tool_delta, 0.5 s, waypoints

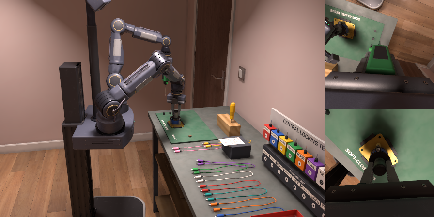R 91 743 1830, 0 100 0, 95 0 -30, 27. L 23 544 2022, 0 100 0, -41 0 91, 42. Base. Camera 830, 0 36 93, 100 -1 0

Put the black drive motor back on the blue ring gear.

R500500505500500500473 L500500499500500500490
